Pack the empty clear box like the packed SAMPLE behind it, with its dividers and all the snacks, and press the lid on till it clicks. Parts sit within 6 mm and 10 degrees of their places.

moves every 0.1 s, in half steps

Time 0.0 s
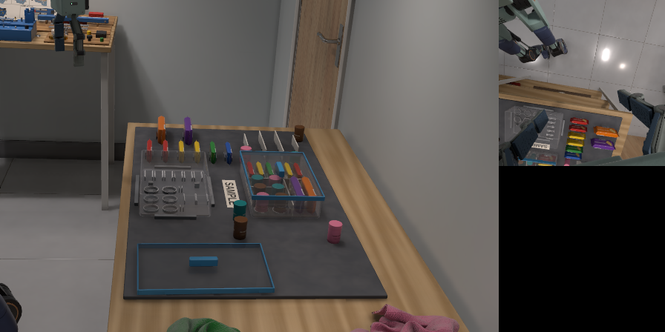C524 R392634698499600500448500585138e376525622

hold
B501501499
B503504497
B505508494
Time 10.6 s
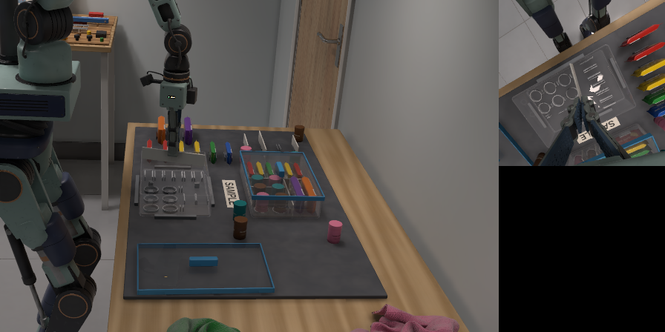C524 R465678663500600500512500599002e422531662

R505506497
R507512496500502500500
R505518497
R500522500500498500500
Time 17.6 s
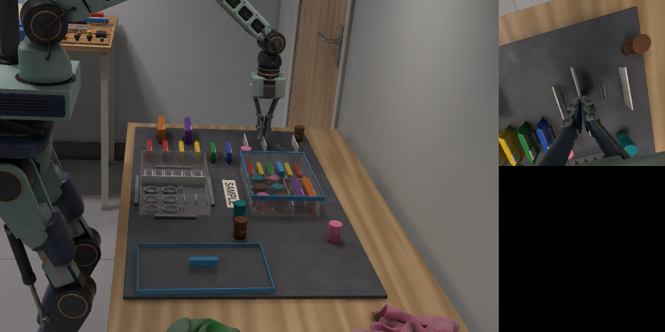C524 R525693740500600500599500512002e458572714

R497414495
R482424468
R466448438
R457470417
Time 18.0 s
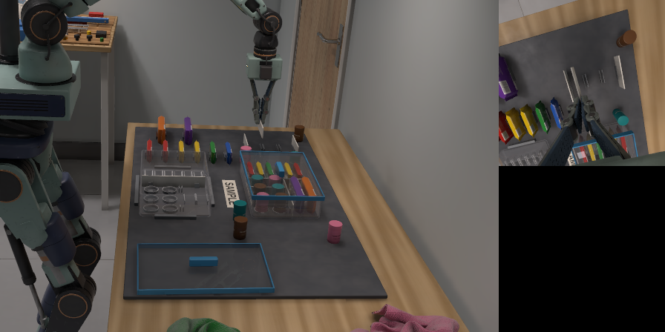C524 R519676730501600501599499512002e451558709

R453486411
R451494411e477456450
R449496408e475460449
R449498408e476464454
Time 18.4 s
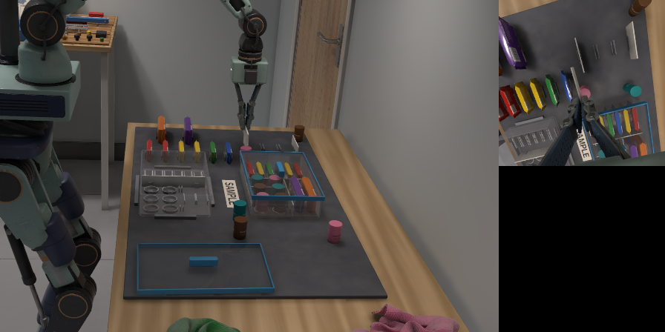C524 R509675710501600501599499512002e445547698

R449500408e477468456
R451500411e477472458
R451500409e477476456
R451500409e475478455
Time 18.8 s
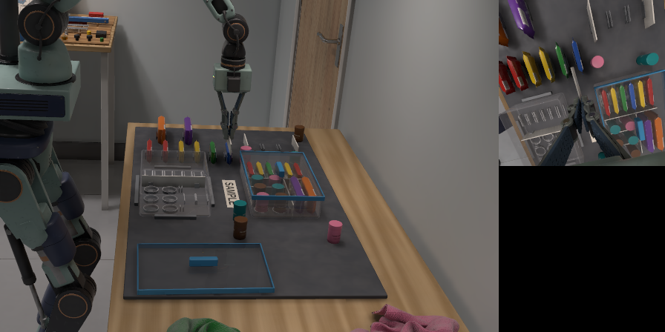C524 R498675690501600501599499512002e440540688

R449500408e475480457
R451500411e477482458
R451500411e477484456
R451500409
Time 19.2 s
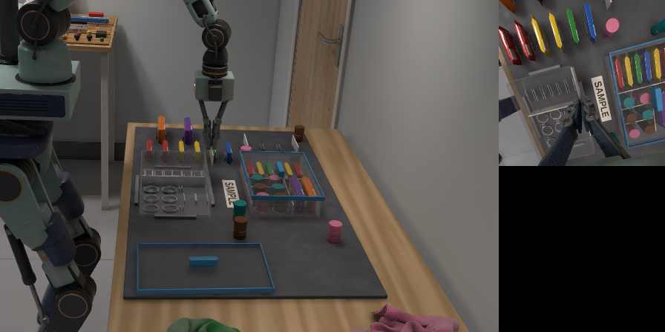C524 R487675670500600501599499512002e434536678

R449500408
R449502410
R451506411
R458512421
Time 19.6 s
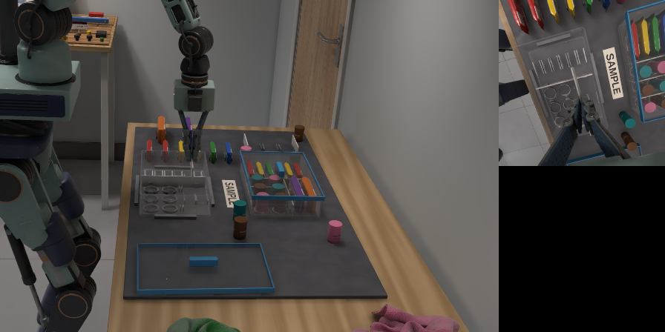C524 R476676651501600501599499512002e429534668

R463516433498502501500
R478512462
hold
hold
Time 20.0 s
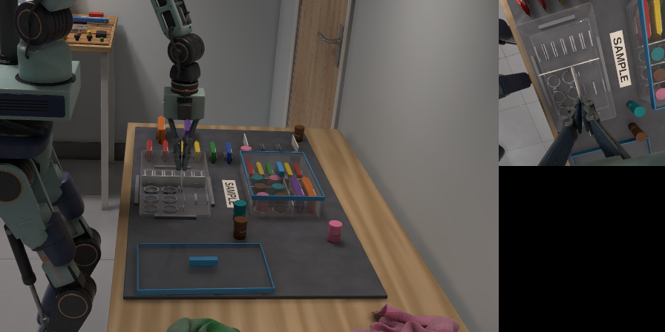C524 R472678644500600500599500511002e428534663

hold
R504504501
R503510503502500501500
R503520503
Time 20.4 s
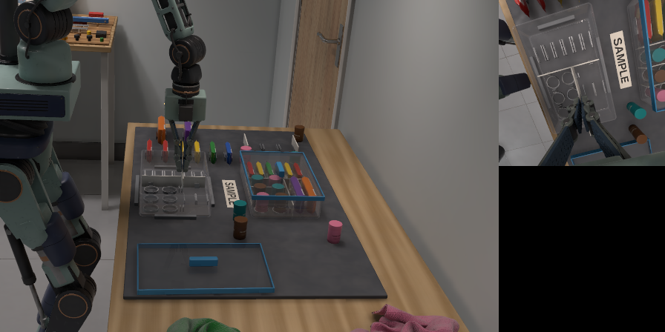C524 R473680644500600500599500511002e429535663

R502526501
R501530498
R501532496
R499538496
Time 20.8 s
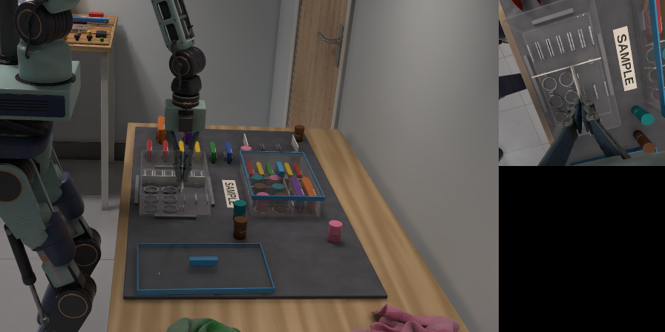C524 R473687644500600500599500511002e434539661

R501540498
R500536500
R499526502
R500516500
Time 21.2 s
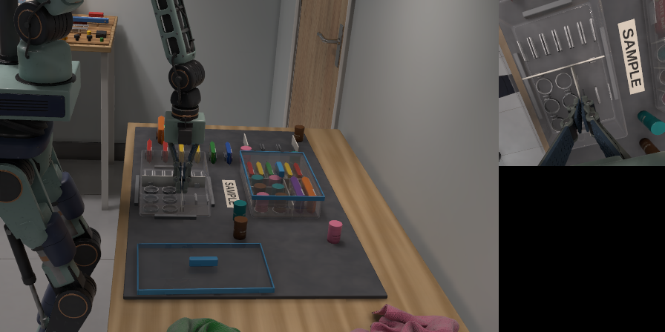C524 R473693644500600500599500511002e439544659

R500512500
hold
hold
hold
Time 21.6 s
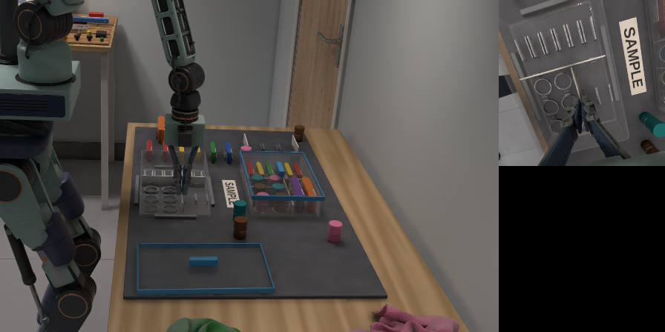C524 R473695644500600500599500511002e440545658

R500500500500498500510
R500500500500498500504
hold
hold
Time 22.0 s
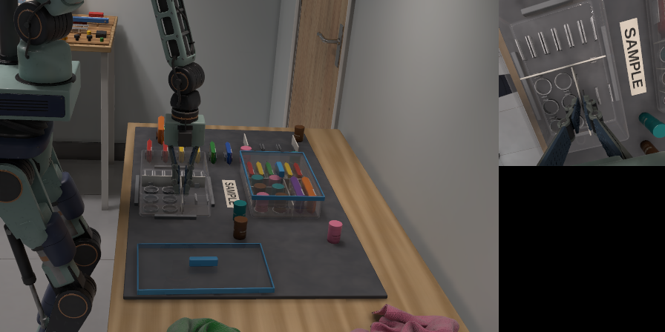C524 R473695644500600500599500512010e440545658

R500498500
R500488500
R500470500
R500442500
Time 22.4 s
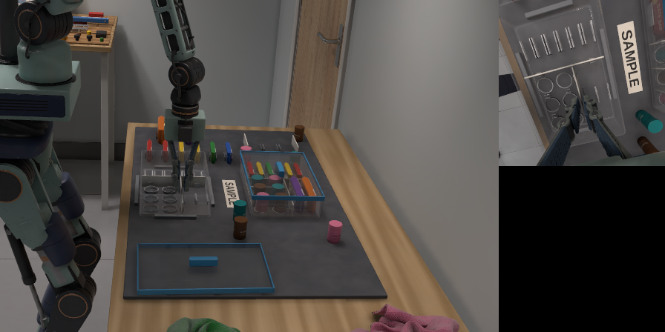C524 R473692644500600500599500512010e438543659

R502426507500502500508
R516444540e472468533
R532472576499500502500e498486543
R541490595e516498554
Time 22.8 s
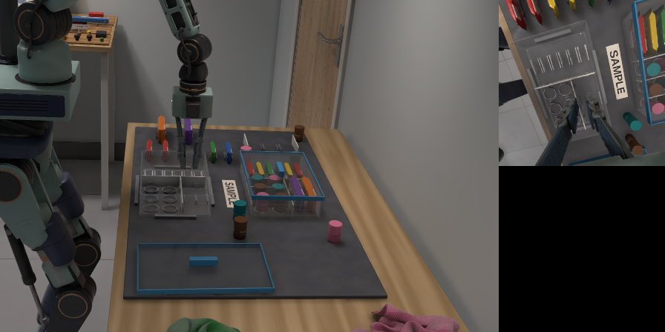C524 R476680652500600500599500511018e432536667

R543498602
R541500601
R540500599
R542500600
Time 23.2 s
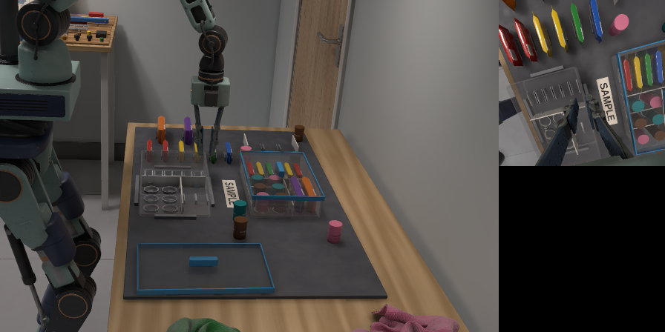C524 R487679677499600500599501511018e436537680

R543502598
R541502595
R540500599
R541500601501500498500
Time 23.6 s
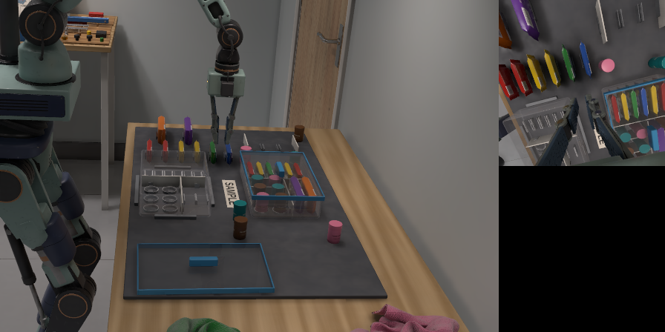C524 R495680696499600500599501511018e441541692

R541500597e517522542
R541500597
R543502598
R541504597
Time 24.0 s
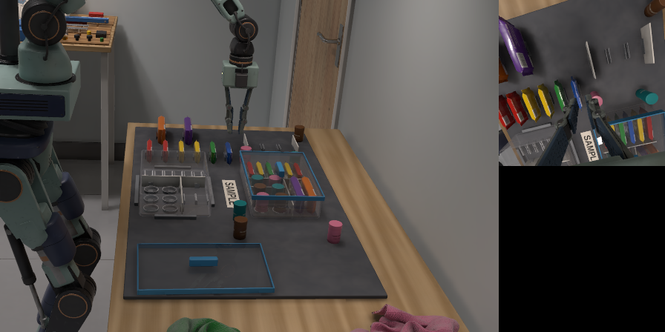C524 R505680721499600499599501511018e445547702

R541508597
R536518585
R530524569
R517518540
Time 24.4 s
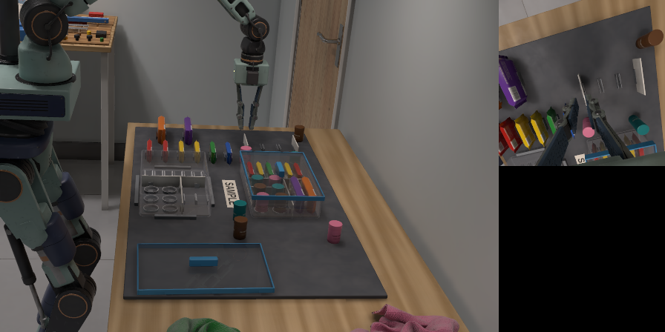C524 R511683737499600499599501511018e449557713

hold
hold
hold
R502528501
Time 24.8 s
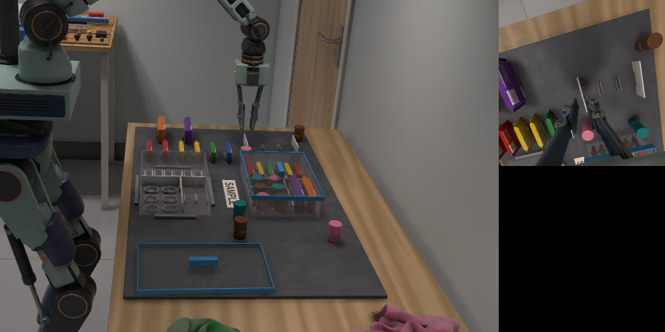C524 R512684738500600500599500511018e449558714

R502554501
R502558501
R500542500
R500524500
